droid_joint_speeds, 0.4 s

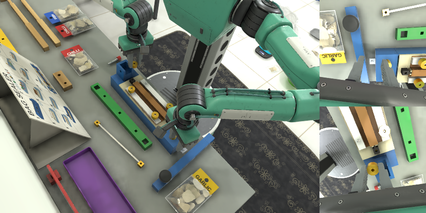R joints 94 20 -88 114 95 -91 -158, 449 8 146, 0 0 -100, 95 -31 0, 23. L joints 101 58 -101 105 95 -87 -153, 569 325 125, -1 -1 -100, -33 -94 1, 36. Torso joints 532. Base. Camera 966 498 854, -50 -33 -80, -68 72 13

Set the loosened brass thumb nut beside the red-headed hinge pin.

[-0.08, 0.59, -0.06, 0.23, -0.11, 0.03, 0.36, 1.00, -0.03, -0.35, 0.06, 0.32, 0.00, 0.04, -0.02, 0.67, -0.002, 0.000, 0.000, 0.000]
